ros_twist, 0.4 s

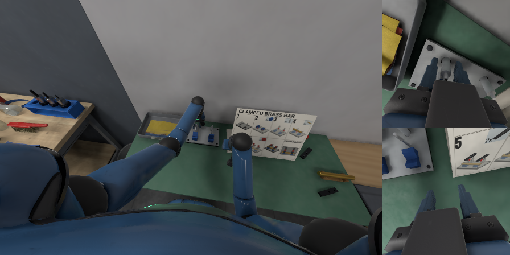R 457 -149 968, 36 0 -93, 1 -100 0, 49. L 639 53 886, -1 0 -100, 31 -95 0, 35. Base. Head 9 54. Camera 102 11 1621, 58 9 -81, 15 -99 0

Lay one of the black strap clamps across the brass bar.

right_twist: {linear: {x: 0.000, y: 0.000, z: 0.000}, angular: {x: 0.00, y: 0.00, z: 0.01}}
right_gripper: {position: 0.049}
left_twist: {linear: {x: 0.000, y: 0.000, z: 0.005}, angular: {x: 0.00, y: 0.00, z: 0.00}}
left_gripper: {position: 0.036}
cmd_vel: {linear: {x: 0.000, y: 0.000}, angular: {z: 0.000}}
head: {pan: 0.00, tilt: 0.00}
